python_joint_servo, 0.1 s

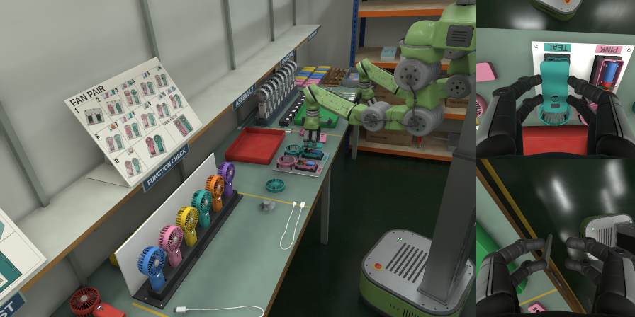R joints 6 -17 69 57 119 141 -55, 481 -266 79, -2 -11 -99, -99 14 0, 28, tips 18 -22 130, 18 22 130, -18 22 131, -18 -21 130. L joints -3 -16 82 36 45 -128 -22, 510 179 79, 0 1 -100, -35 94 1, 36, tips 18 24 146, 18 -28 146, -18 -26 146, -18 26 146. Torso joints 714. Base. Camera -336 1401 913, 64 -57 -51, -70 -70 -10
right.servo_j([0.101, -0.298, 1.204, 1.003, 2.075, 2.457, -0.955])
right.gripper.move(0.028)
right.move_thumb(0.018, -0.022, 0.130)
right.move_index(0.018, 0.022, 0.130)
right.move_middle(-0.018, 0.022, 0.131)
right.move_ring(-0.018, -0.021, 0.130)
left.servo_j([-0.046, -0.279, 1.427, 0.636, 0.786, -2.227, -0.379])
left.gripper.move(0.036)
left.move_thumb(0.018, 0.024, 0.146)
left.move_index(0.018, -0.028, 0.146)
left.move_middle(-0.018, -0.026, 0.146)
left.move_ring(-0.018, 0.026, 0.146)
torso.move(0.714)
base.move(0.000, 0.000, 0.000)

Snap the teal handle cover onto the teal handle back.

right.servo_j([0.101, -0.300, 1.208, 1.002, 2.076, 2.458, -0.955])
right.move_middle(-0.018, 0.022, 0.130)
right.move_ring(-0.018, -0.022, 0.130)
left.servo_j([-0.052, -0.274, 1.405, 0.643, 0.782, -2.207, -0.400])
left.gripper.move(0.022)
left.move_thumb(0.018, -0.005, 0.133)
left.move_index(0.018, 0.015, 0.125)
left.move_middle(-0.018, 0.017, 0.124)
left.move_ring(-0.018, -0.016, 0.125)
